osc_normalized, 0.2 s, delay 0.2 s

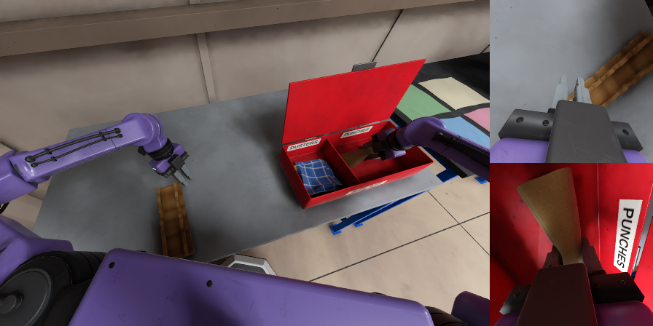R 604 -396 56, 34 16 -93, 84 40 37, 36. L 367 245 88, -14 -31 -94, -92 39 1, 16. Base. Head 9 56. Camera 121 10 601, 55 8 -83, 15 -99 0

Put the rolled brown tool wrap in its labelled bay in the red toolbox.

[-0.021, -0.010, -0.010, -0.013, 0.038, 0.000, 0.29, 0.000, 0.000, 0.000, 0.000, 0.000, 0.000, 0.67, 0.000, 0.000, 0.000, 0.000, 0.000]
